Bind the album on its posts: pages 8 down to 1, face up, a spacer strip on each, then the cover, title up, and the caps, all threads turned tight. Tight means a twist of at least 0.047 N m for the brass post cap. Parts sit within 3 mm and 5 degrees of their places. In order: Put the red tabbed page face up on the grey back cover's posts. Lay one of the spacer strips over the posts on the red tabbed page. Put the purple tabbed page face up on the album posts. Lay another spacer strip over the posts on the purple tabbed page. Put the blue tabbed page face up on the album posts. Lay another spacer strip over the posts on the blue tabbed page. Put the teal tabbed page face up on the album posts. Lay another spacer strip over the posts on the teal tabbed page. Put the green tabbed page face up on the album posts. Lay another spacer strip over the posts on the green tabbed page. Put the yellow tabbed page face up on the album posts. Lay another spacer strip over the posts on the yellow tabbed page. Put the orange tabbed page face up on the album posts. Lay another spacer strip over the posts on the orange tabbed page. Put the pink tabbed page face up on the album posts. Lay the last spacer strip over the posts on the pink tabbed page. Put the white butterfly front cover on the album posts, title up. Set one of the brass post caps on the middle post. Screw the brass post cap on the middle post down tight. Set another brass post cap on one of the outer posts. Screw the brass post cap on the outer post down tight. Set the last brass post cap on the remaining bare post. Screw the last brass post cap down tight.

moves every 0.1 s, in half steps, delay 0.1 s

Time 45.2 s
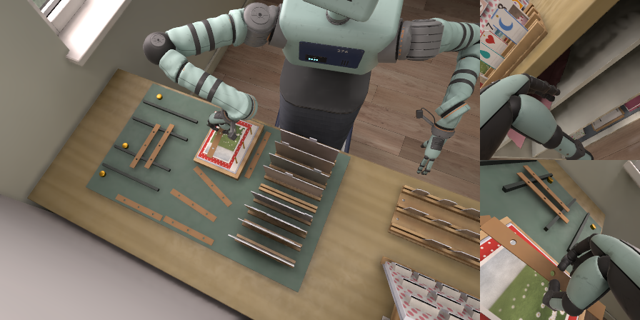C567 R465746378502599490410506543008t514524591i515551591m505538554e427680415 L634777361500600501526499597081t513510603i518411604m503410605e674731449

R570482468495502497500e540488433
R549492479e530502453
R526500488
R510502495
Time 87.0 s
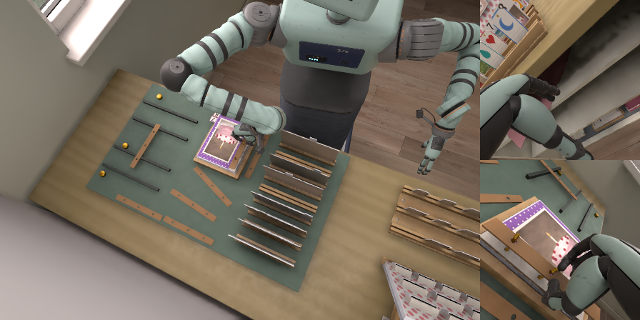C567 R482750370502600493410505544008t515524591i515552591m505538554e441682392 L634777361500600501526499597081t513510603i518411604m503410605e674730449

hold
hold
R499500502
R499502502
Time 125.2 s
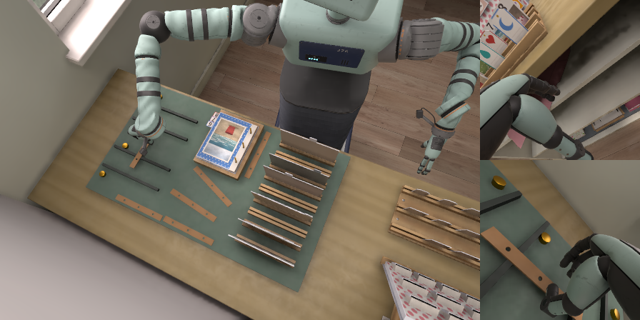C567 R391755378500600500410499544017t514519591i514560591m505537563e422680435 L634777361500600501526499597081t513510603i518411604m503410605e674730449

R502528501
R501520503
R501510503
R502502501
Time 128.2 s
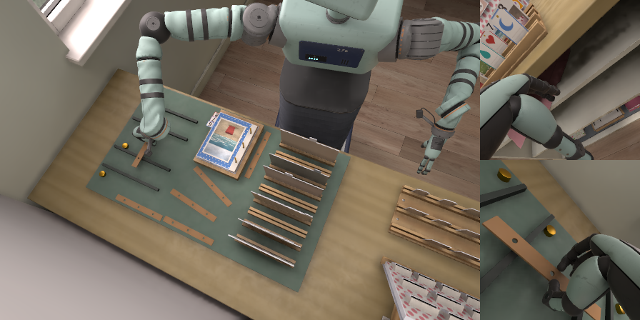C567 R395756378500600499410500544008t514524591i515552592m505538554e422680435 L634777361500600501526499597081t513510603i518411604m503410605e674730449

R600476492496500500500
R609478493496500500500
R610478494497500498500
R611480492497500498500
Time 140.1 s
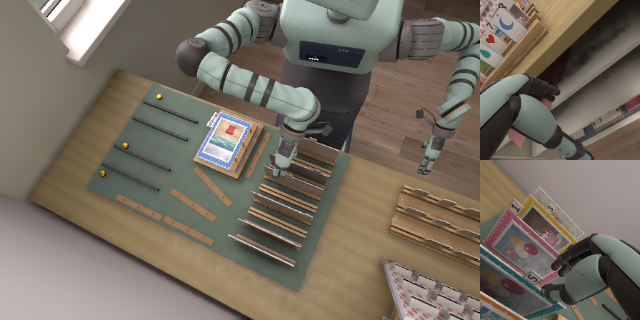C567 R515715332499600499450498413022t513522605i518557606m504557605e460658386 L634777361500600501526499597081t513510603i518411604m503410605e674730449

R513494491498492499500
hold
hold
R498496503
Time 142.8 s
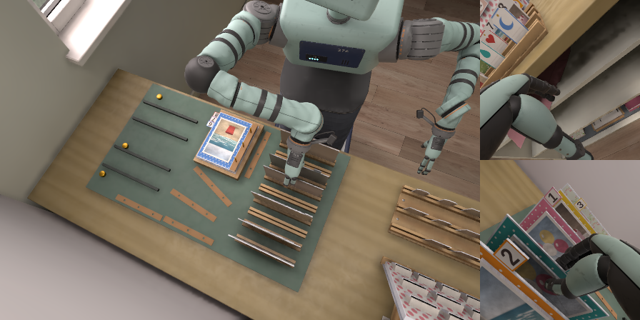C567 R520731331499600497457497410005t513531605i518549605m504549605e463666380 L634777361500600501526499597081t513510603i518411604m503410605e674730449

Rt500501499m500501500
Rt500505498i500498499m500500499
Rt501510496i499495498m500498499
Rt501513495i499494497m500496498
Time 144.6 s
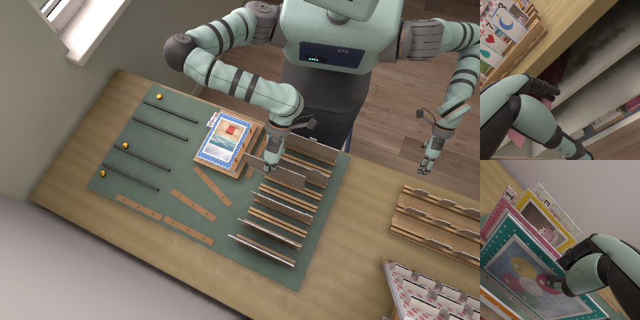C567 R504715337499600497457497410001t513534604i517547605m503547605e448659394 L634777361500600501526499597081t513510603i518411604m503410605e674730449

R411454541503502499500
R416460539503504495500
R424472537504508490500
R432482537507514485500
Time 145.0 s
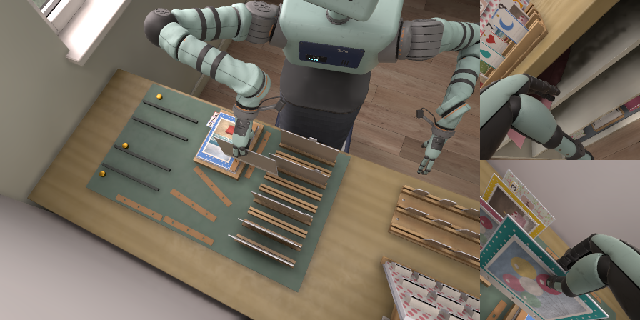C567 R484706345501600498456499410001t513534604i517547605m503547605e435658414 L634777361500600501526499597081t513510603i518411604m503410605e674730449

R441492534508518479500
R448502533509522475500
R453506534510524473500
R454506535510524473500
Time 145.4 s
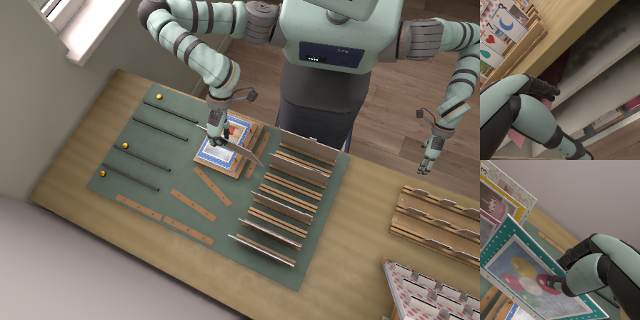C567 R471704353517599502445511417001t513534604i517547605m503547605e429662429 L634777361500600501526499597081t513510603i518411604m503410605e674730449

R454506535511524471500
R454508535511524471500
R455510533510522473500
R455508533508522472500
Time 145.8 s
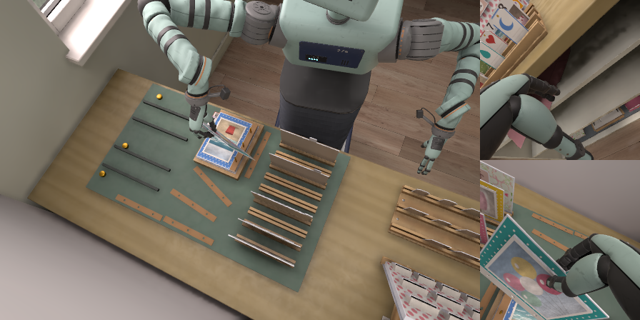C567 R462706360539592504436530430001t513534604i517547605m503547605e426666442 L634777361500600501526499597081t513510603i518411604m503410605e674730449

R454508535509524470500
R456508536511524471500
R456510536510524473500
R456510536510524473500
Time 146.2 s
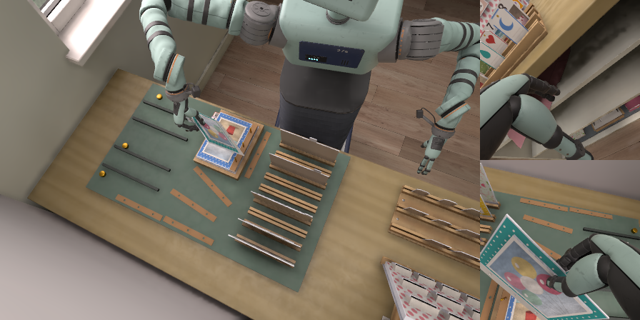C567 R452708367559581502433550444001t513534604i517547605m503547605e425669453 L634777361500600501526499597081t513510603i518411604m503410605e674730449

R457508534511524471500
R457510534511524471500t501510497m500496498
R459512535511524471500
R463514533510522473500
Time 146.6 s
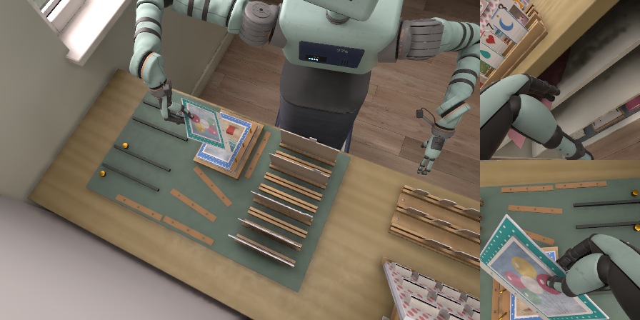C567 R443711375575566495438568461001t513534604i517547605m503547605e427671461 L634777361500600501526499597081t513510603i518411604m503410605e674730449

R474520531508522472500
R485530528508524472500
R495538523510524473500
R504546519511524471500e499512509
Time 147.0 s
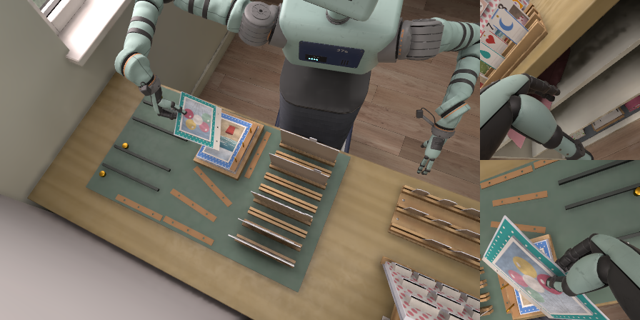C567 R437716381586549485449583477001t513534605i517547605m503547605e428672467 L634777361500600501526499597081t513510603i518411604m503410605e674730449

R510550518511524471500
R511550516510522473500
R513550517510522473500
R514548516510522473500
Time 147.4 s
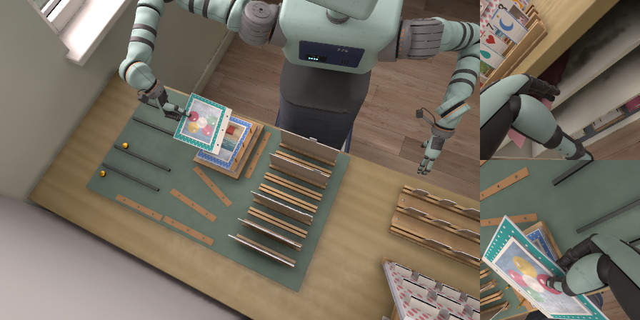C567 R438726384591531472465593492001t513534605i517547605m503547605e428674469 L634777361500600501526499597081t513510603i518411604m503410605e674730449

R512542515508520477500
R509534513506516483500
R506522509503512488500
R506512506503508492500
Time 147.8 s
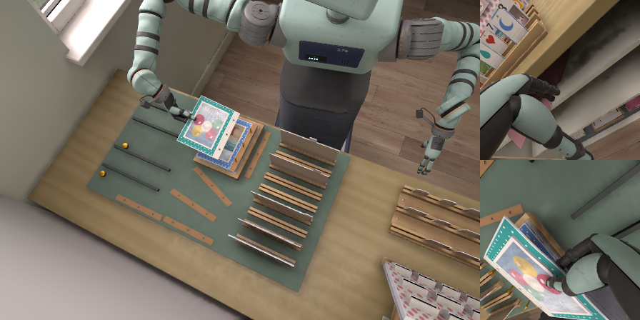C567 R440736386590517460482598502001t513534605i517547605m503547605e428674469 L634777361500600501526499597081t513510603i518411604m503410605e674730449

hold
hold
hold
hold
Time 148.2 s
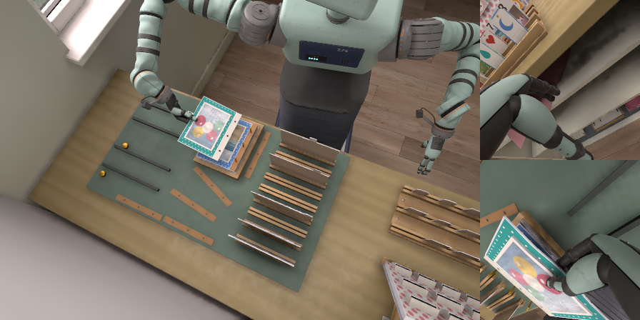C567 R441738387589514457486599504001t513534605i517547605m503547605e428674469 L634777361500600501526499597081t513510603i518411604m503410605e674730449

hold
R503496502
hold
hold
hold
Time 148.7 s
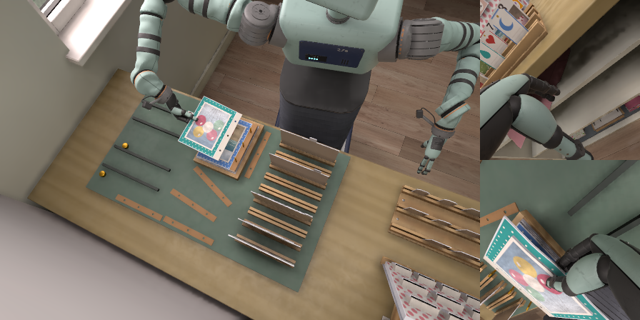C567 R441737387589514457486599504001t513534605i517547605m503547605e428674469 L634777361500600501526499597081t513510603i518411604m503410605e674730449

R508496498499500497500
R518494495
R529494488499502497500
R538494481499502494500
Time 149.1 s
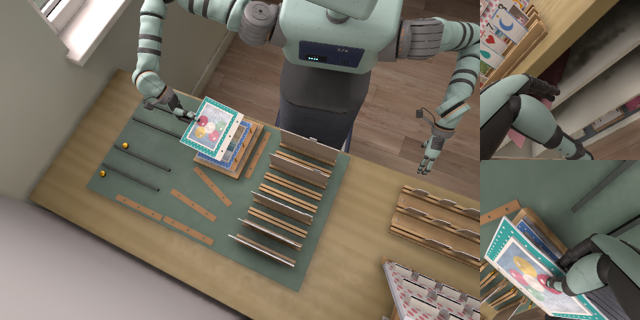C567 R444737386589513457487599503001t513533605i517547605m503547605e428674468 L634777361500600501526499597081t513510603i518411604m503410605e674730449

R541496481
R536500485499500497500
R528504489
R518508495
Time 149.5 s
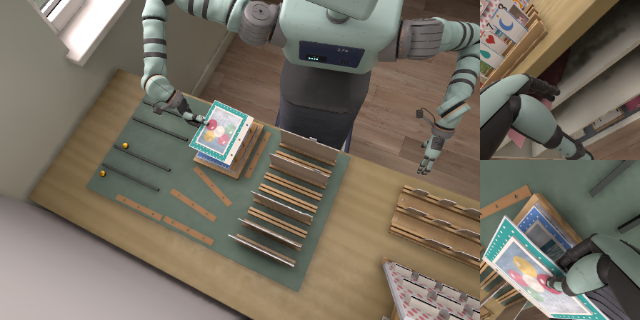C567 R452737382589510456490599503001t513533605i517547605m503547605e427674466 L634777361500600501526499597081t513510603i518411604m503410605e674730449

R508508498
R504508500t500510496
R502510501
R501510503
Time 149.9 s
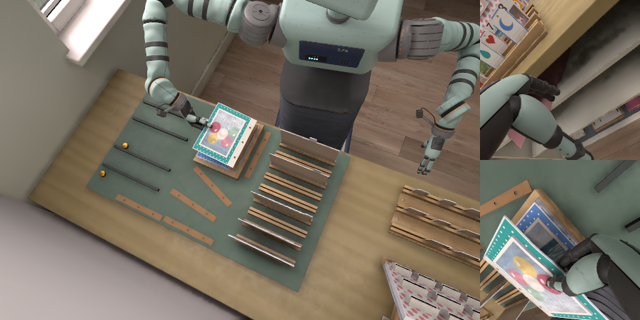C567 R454740381589510456490599503001t512534604i517546605m503547605e426674464 L634777361500600501526499597081t513510603i518411604m503410605e674730449

R501510503
R502510501
R502506501
R501502503
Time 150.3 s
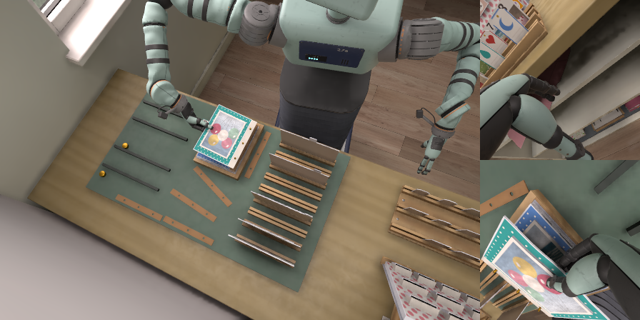C567 R454743381589510456490599503001t512533604i517546605m503547605e426674462 L634777361500600501526499597081t513510603i518411604m503410605e674730449

R501500503
hold
hold
R500498500
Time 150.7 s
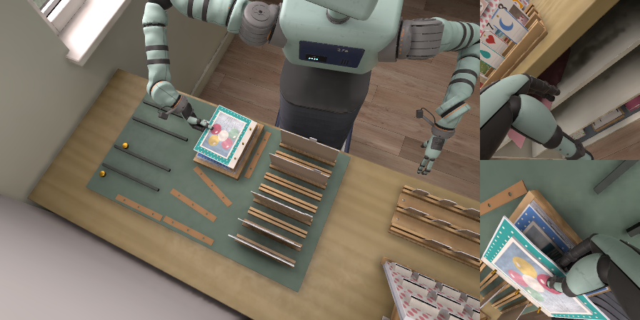C567 R453743381589510456490599503001t512533604i517546605m503547605e426674462 L634777361500600501526499597081t513510603i518411604m503410605e674730449

R500502500
R501506503
R501510503
R502508501
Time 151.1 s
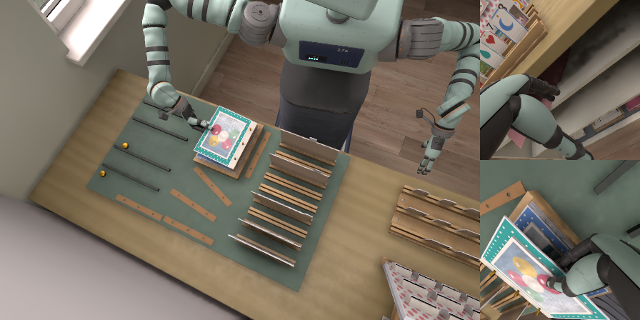C567 R453745381589510456490599503001t512533604i517546605m503547605e426674461 L634777361500600501526499597081t513510603i518411604m503410605e674730449

R502506501
hold
hold
hold
R500498500502500504500t500505499i500496499m500498500
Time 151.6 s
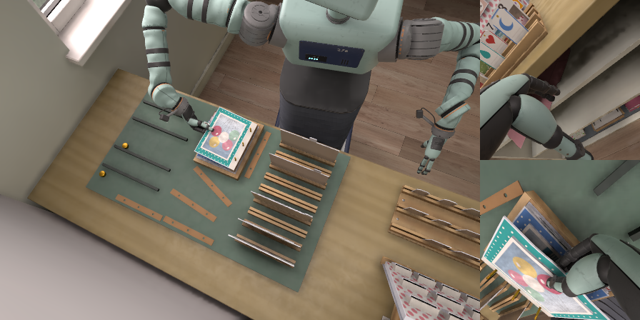C567 R453746381589510456490599503001t512533604i517546605m503547605e425674460 L634777361500600501526499597081t513510603i518411604m503410605e674730449

R500496500505500508500t499500500i500499500m500499500
R502496501506500513500t500499500i500501500m500501500
R503496502510500518500t500499500i500502500m500502500
R503496502515498526500t500499500i500503500m500503500
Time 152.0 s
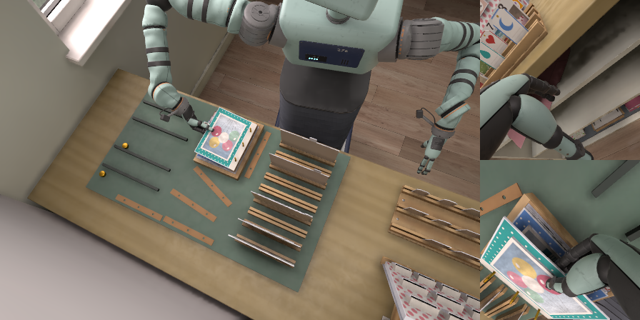C567 R453747381589516457485599506003t512532605i517547605m503547605e425674461 L634777361500600501526499597081t513510603i518411604m503410605e674730449

R504496500516498531500t500498500i500503500m500503500
R504496500516500534500t500494500i500506500m500506500
R503496499516500534500t501494500m500504500
R502498501518500535500
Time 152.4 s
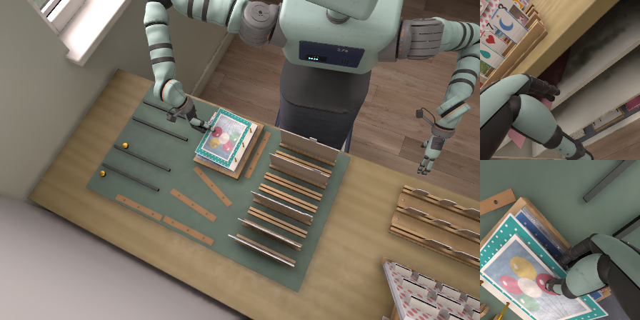C567 R454747381583540461463591517009t512529605i517551605m503551605e426673461 L634777361500600501526499597081t513510603i518411604m503410605e674730449

R499500502518500535500
R496500502516500534500
R491500506516500534500
R485498509515500536500
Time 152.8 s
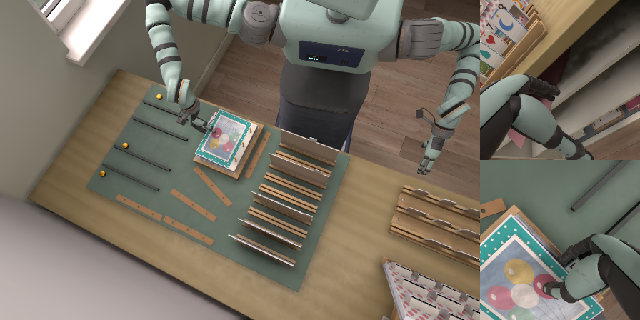C567 R453748381569565468441576528017t513525605i517554605m503554605e425672457 L634777361500600501526499597081t513510603i518411604m503410605e674730449

R481496512515500536500
R477490514516500534500
R473486513517500532500
R475482513515500528500
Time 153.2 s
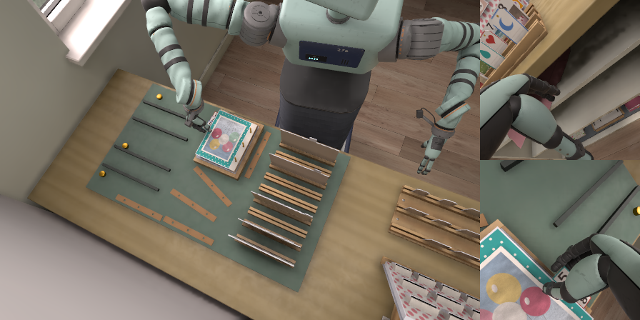C567 R448748384548584477424554536017t513525605i517554605m503554605e424672452 L634777361500600501526499597081t513510603i518411604m503410605e674730449

R481482512511500524500
R487486509507500516500
R491490506504500509500
R495494504502500504500
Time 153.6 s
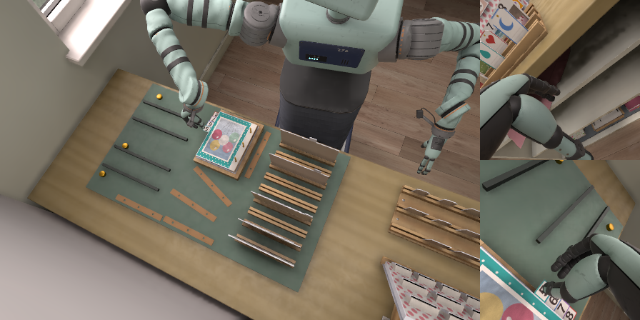C567 R443746386533593484416536540017t513525605i517554605m503554605e424672450 L634777361500600501526499597081t513510603i518411604m503410605e674730449

R499496502502500501500
hold
hold
hold
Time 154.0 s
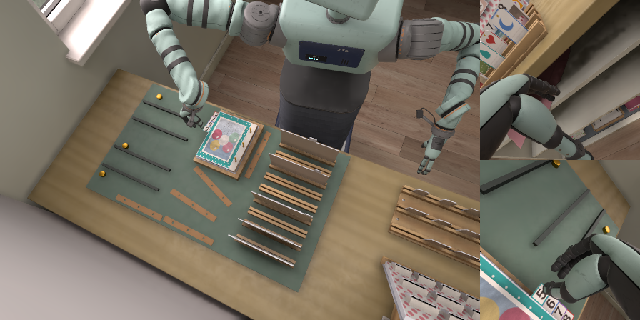C567 R442745386531594485415534541017t513525605i517554605m503554605e424672449 L634777361500600501526499597081t513510603i518411604m503410605e674730449

Rt500496500i500505501m500497498
Rt500486501i499516502m501488488
Rt500474501i497527501m502483474
Rt500470498i496528497m502488467
Rt500477497m501495471
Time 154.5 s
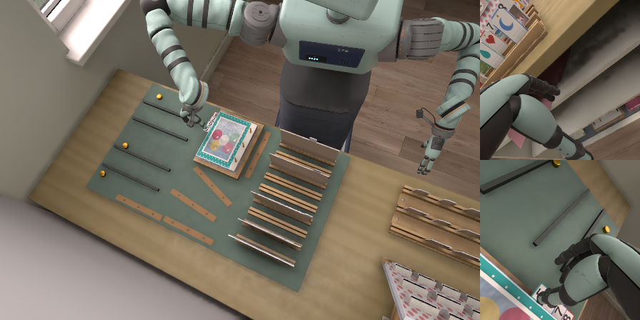C567 R442745386531594485415534541038t513507607i516576607m504539586e424672449 L634777361500600501526499597081t513510603i518411604m503410605e674730449

Rm500500484
Ri499505498m500499493
Rm500500497
hold
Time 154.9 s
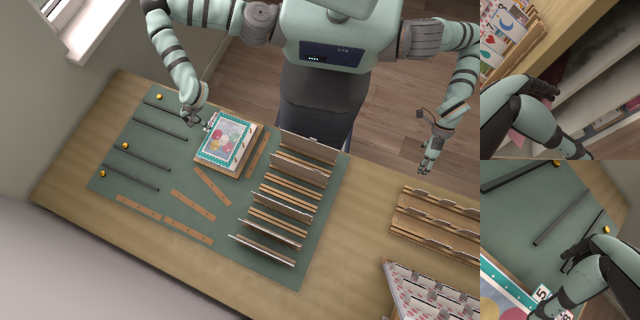C567 R442745386531594485415534541058t512490603i513585605m505537564e424672449 L634777361500600501526499597081t513510603i518411604m503410605e674730449

R502496501t500502501i500498500m500500499
R504496490499494502500t500508501i500493496
R506496475500488504500t500510498i500490491
R511494453500480507500t500512494i500492489
R515492431501472510500i500492488e502500421
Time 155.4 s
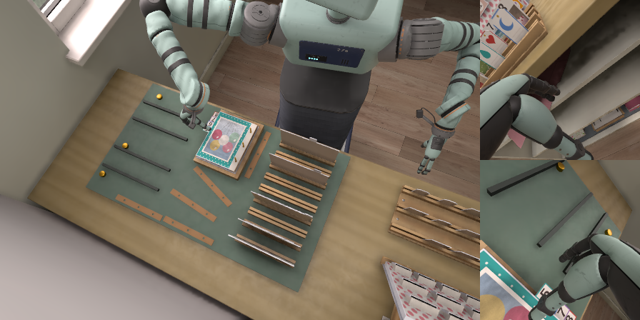C567 R442745384530594486413533537049t512495604i513576603m505537562e424672446 L634777361500600501526499597081t513510603i518411604m503410605e674730449

R518492419501466510500i501490493e508498413
R518492415500464512500t497498492i501490496e512494418
R517492416500464512500i500494499e517500416
R517490416500464512500t499499488i500496500e520502423
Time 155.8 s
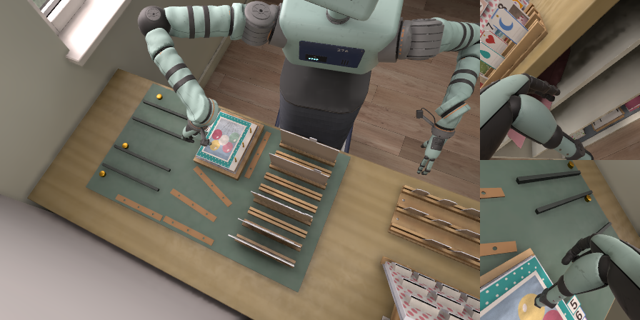C567 R446744367525597495404526515029t514509604i514564591m505537562e425672429 L634777361500600501526499597081t513510603i518411604m503410605e674730449

R519492422499462513500t500506492e523500430
R517498428499462513500t501510495i500498500
R512502444500464512500t501510497
R509508463500464512500t500501500i501497500
